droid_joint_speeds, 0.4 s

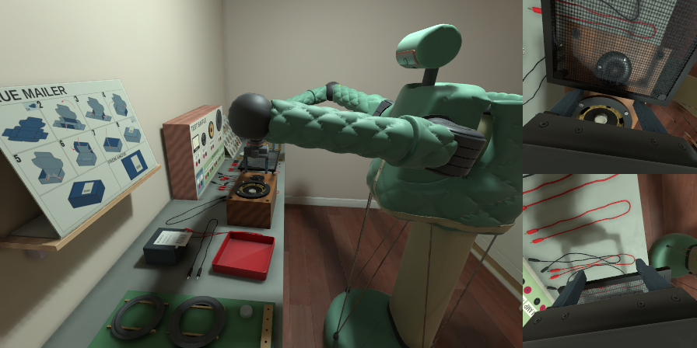R joints 115 70 -124 115 -88 77 -48, 670 -454 985, 1 -1 -100, -100 0 -1, 88. L joints 101 14 -107 103 -83 75 -4, 671 -136 985, -1 2 -100, -100 0 1, 88. Torso joints 691. Base. Camera 496 952 1443, 13 -91 -40, -99 -14 1

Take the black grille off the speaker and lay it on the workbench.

[-0.07, 0.28, 0.13, -0.21, -0.04, 0.14, -0.44, 0.20, -0.05, -0.40, 0.07, -0.36, 0.06, 0.04, 0.05, 0.20, 0.001, 0.000, 0.000, -0.002]
